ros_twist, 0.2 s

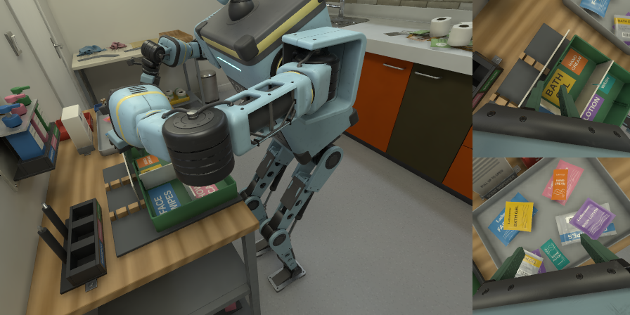R 397 -445 934, 40 -14 -91, -34 -94 -1, 110. L 490 0 938, 17 -38 -91, -91 -41 0, 30. Base. Camera 440 701 1352, -29 -75 -59, -90 42 -9

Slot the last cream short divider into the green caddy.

right_twist: {linear: {x: 0.000, y: 0.000, z: 0.000}, angular: {x: 0.00, y: 0.00, z: 0.00}}
right_gripper: {position: 0.110}
left_twist: {linear: {x: 0.075, y: -0.017, z: -0.004}, angular: {x: 0.00, y: -0.03, z: -0.73}}
left_gripper: {position: 0.030}
cmd_vel: {linear: {x: 0.000, y: 0.000}, angular: {z: 0.00}}
